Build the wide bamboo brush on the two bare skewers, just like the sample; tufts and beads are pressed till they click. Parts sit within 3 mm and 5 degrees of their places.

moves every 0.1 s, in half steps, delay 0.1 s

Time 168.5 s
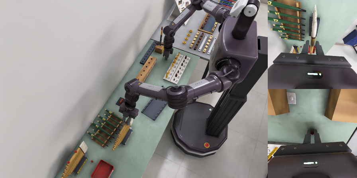C557 R552861560500600500530500596011e602744591 L474824394480590462589500454023e542726384

R502428500 L503440505502496502500
R502404500 L504428511505490503500
R499394496500496500500e515456511 L506442519509480504500
R495400487500488498500e503456504 L506468529514468507500e498496509
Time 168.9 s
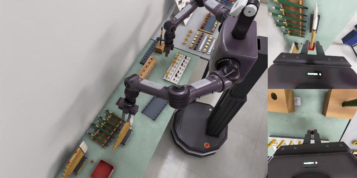C557 R552846560500600501529500596011e606738594 L474812396480590462590502457026e543721382

R489424474500478498500e484468493 L505488536514462507500e487500525
R480448461500466500500 L504500542516458507500e485500529
R476464452500458500500 L505502544516456509500e485498529
R475472446500454500500 L507500544516456509500e488486531
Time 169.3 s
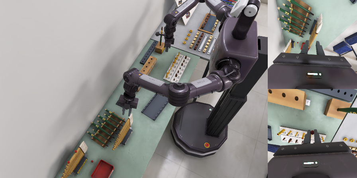C557 R549828553500600500509500600011e603730592 L475808405486594469599511489026e541719386

R475476446500454500500 L506498542516456507500e488490531
R475476446500454500500 L506500542516456507500e489498527
R475476444500452500500e450480463 L509502543516454507500e489498527
R473476444500452500500e449466457 L507500544513454505500e489502529
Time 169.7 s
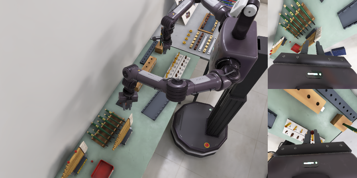C557 R543823543500600500478500598011e595727588 L476809413489596475597516519026e540718389

R473476446500454500500e452468454 L504500542513456505500e489500529
R475476446500454500500e458478455 L507500544515456505500e489498527
R475476446500454500500e461482457 L507498544515454503500e492504522
R475474446498454500500 L507498544513454504500e490512522
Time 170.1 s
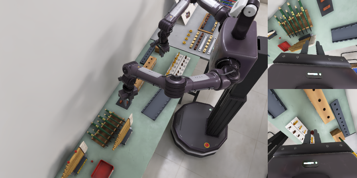C557 R536818530500600500444500583011e585721579 L477809423493598482583515553026e539717393

R475474446498452500500 L506500542513454502500e490518520
R475476448500452502500 L507500544513454502500e491508524
R475476446500454502500 L507500544513454502500e491502526
R475476446500454500500 L507500544512454500500e493506524
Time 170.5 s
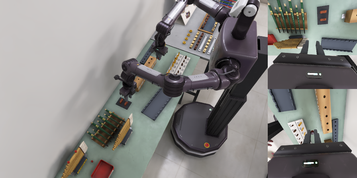C557 R529812517500600500416500554011e576716566 L478809433497600491556509583026e537718397

R476476450500456500500 L506500542512456500500
R479480455500460500500 L507500537510460500500
R486484468498470500500 L507498527506470499500e495502517
R492490481498482502500 L504498518504482499500e496492521
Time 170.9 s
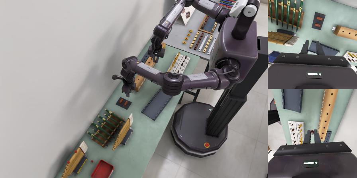C557 R524808506500600500403500524011e572713557 L479810442499600499527502596026e537719399

R498494492500492502500 L502496510502492500500
R502498498500498500500 L505498505
hold
L504498499500500500500
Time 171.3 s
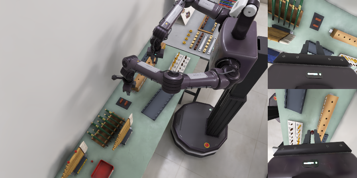C557 R523807504499600500402499519011e571712555 L479810443500600500521500598026e537718400

hold
R502498502
hold
R502498502500498500500
L505498503
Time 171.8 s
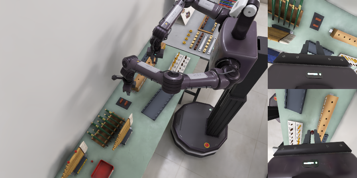C557 R522807504500600500402500519011e571712555 L479810443500600500521500598026e537718400

hold
hold
hold
B500501499
B500505499
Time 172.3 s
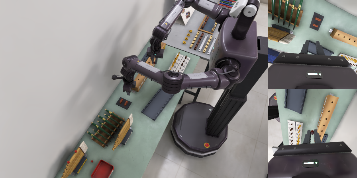C557 R522807504500600500402500518011e571712555 L479810444500600500521500598026e536718400

B501511498
B501517497
L501500496 B501523496
B501529495
